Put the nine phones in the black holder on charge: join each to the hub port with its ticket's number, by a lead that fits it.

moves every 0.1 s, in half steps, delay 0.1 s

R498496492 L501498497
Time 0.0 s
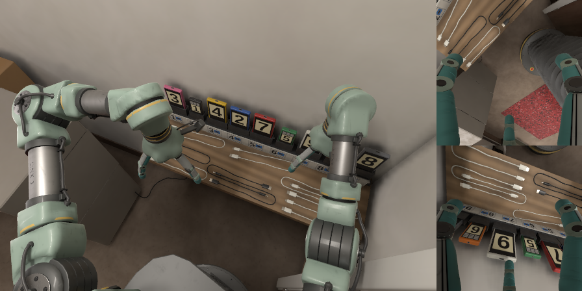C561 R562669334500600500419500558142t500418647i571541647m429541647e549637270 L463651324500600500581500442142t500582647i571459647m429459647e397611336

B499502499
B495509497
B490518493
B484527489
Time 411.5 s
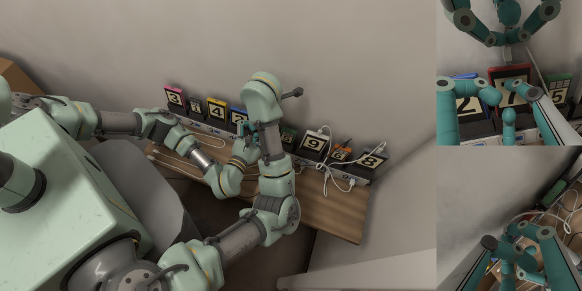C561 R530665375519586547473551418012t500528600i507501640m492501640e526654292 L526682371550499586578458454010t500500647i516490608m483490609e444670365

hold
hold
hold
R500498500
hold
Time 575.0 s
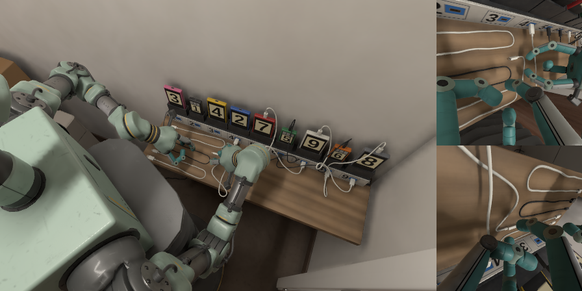C561 R491715357457581540441441555031t500528602i518511646m482511646e485690275 L465706362568573505573432506010t500500647i516490608m483490609e370654401

hold
R499496498500500500500
hold
hold
R502498499500496500500 L519512507500508500500
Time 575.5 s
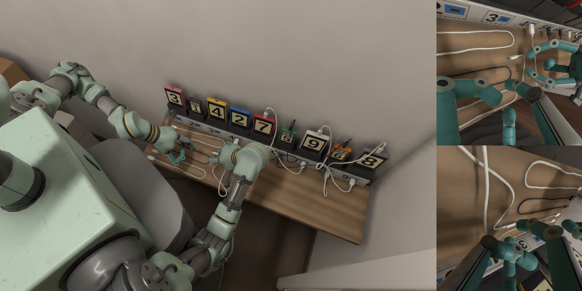C561 R491715357457581540441441555031t500528602i518511646m482511646e485690275 L465706362568573505573432506010t500500647i516490608m483490609e370654401

R504498503500490500500e510492517 L540526514500514500500
R505498506500478500500e522484527 L557538521500518500500
R508496512500468500500 L560538522500518500500
R510496515500460500500 L544528517500514500500
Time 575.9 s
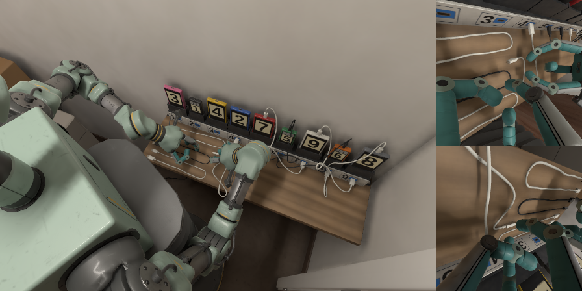C561 R492715358454581537437441551031t500528602i518511646m482511646e488688278 L471710364568573500573432501010t500500647i516490608m483490609e375654403

R509496518500456500500
R509496518500456500500
R507496514500458500500
R506496513500466500500
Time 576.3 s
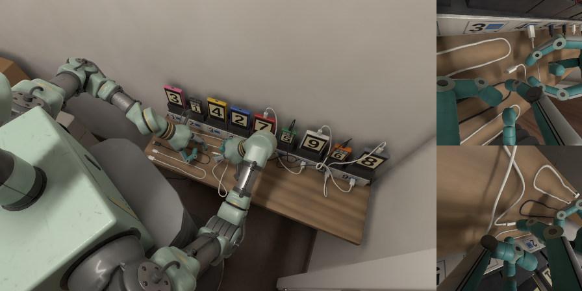C561 R493715361447581525427441535031t500528602i518511646m482511646e495682285 L476713366568573497573432497010t500500647i516490608m483490609e378653404

R503496507500474500500
R502496504
hold
hold
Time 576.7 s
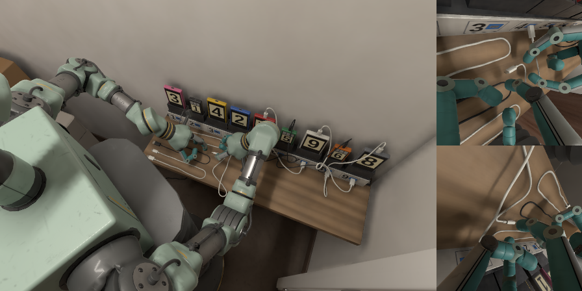C561 R494715362444581517423441524031t500528602i518511646m482511646e498679289 L476713366568573497573432497010t500500647i516490608m483490609e378653404

hold
R499502498 L508502498
R497508499 L518510500500498500500
R493518499500498500500e483502510 L528518502
R493524499 L532524502
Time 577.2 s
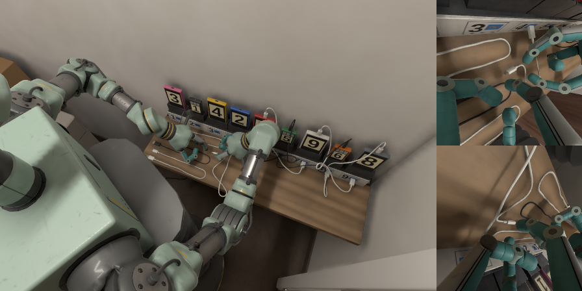C561 R493715363444581517423441524031t500528602i518511646m482511646e497679289 L477714367568573497573432497010t500500647i516490608m483490609e380654403

R493526499 L527524500502498499500
R497522499502498499500 L515520499
R498514496 L505516497
R498508496 L499512498
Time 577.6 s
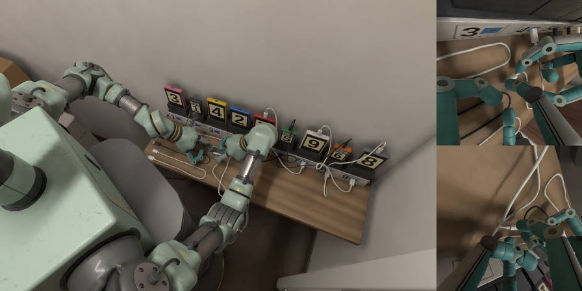C561 R492720363444581516422441523031t500528602i518511646m482511646e494680290 L481718367568573498573432498010t500500647i516490608m483490609e382657402

L498510496
L497506493
L495506494
L494508492
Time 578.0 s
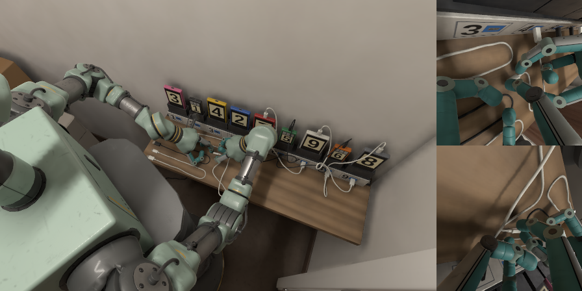C561 R492721363444581516422441522031t500528602i518511646m482511646e494680290 L481719367569573498573431498010t500501647i516490608m483490609e382658401

L495508494
L497504493t500499500
L497502493
hold
